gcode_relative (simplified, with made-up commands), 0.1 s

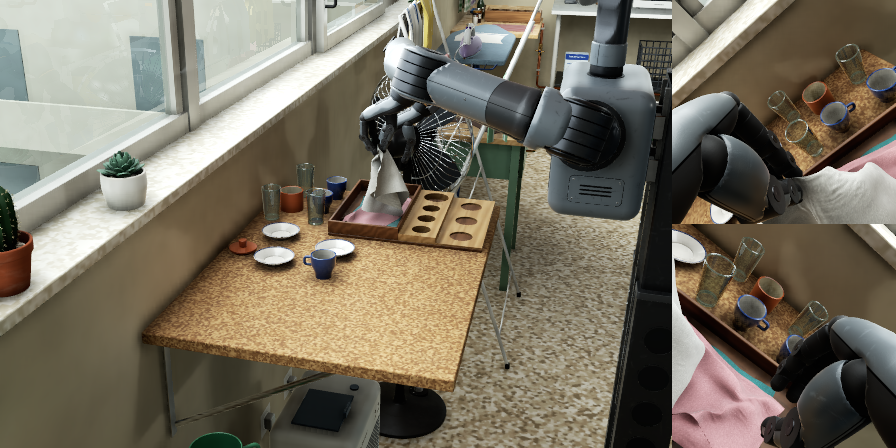R 527 -344 139, -1 3 -100, 100 7 -1, 23, tips 17 27 123, 25 67 125, 6 67 125, -14 67 121. L 535 -176 218, 0 -3 -100, -100 4 0, 0, tips 17 -36 123, 24 -51 125, 6 -52 125, -13 -47 121. Base. Camera 91 1618 794, 27 -88 -39, -96 -29 0

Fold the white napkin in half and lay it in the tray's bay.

T1 G91 G1 X0.0 Y0.0 Z0.0 A0.0 B0.0 C0.0 S23.8
T2 G91 G1 X-1.1 Y0.6 Z8.8
